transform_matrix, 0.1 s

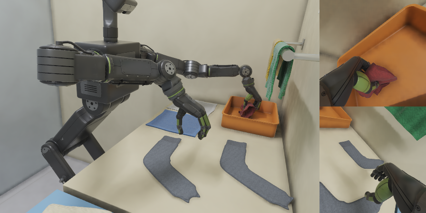R 473 -200 959, 0 0 -100, 97 26 0, 48, tips 15 15 124, 21 78 126, 4 78 125, -13 79 121, -27 81 109. L 640 432 862, -24 -2 -97, -97 -6 25, 19, tips 15 -28 125, 21 -63 126, 4 -60 125, -12 -56 122, -27 -57 110. Base. Camera 632 -884 1293, -35 87 -34, 92 39 5
right matrix: -0.255 0.967 0.000 0.473 0.967 0.255 -0.004 -0.200 -0.003 -0.001 -1.000 0.959; gripper: 0.048; thumb: 0.015 0.015 0.124; index: 0.021 0.078 0.126; middle: 0.004 0.078 0.125; ring: -0.013 0.079 0.121; little: -0.027 0.081 0.109
left matrix: 0.069 -0.967 -0.244 0.640 -0.998 -0.065 -0.023 0.432 0.007 0.245 -0.969 0.862; gripper: 0.019; thumb: 0.015 -0.028 0.125; index: 0.021 -0.063 0.126; middle: 0.004 -0.060 0.125; ring: -0.012 -0.056 0.122; little: -0.027 -0.057 0.110
base: 0.000 0.000 0.000

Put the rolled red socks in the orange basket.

right matrix: -0.255 0.967 0.001 0.473 0.967 0.255 -0.003 -0.200 -0.003 0.000 -1.000 0.959; index: 0.021 0.078 0.125; middle: 0.004 0.079 0.125; little: -0.028 0.081 0.109
left matrix: 0.068 -0.981 -0.180 0.656 -0.998 -0.066 -0.019 0.434 0.007 0.181 -0.983 0.853; gripper: 0.015; thumb: 0.015 -0.030 0.124; index: 0.021 -0.062 0.125; ring: -0.012 -0.055 0.122
